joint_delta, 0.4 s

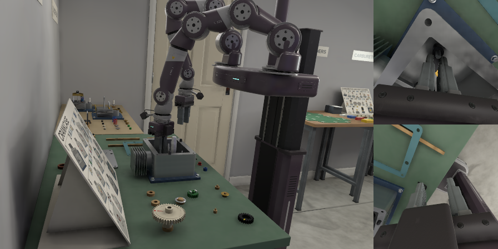R joints 13 33 52 117 0 -22 38, 234 -229 131, -1 0 -100, -77 -64 0, 40. L joints -33 62 33 70 -1 15 152, 397 -26 54, 0 0 -100, -88 -48 -1, 11. Torso joints 902. Base. Camera 699 1017 426, -35 -91 -23, -94 34 8

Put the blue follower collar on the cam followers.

L499495501504501501496512 B500500500
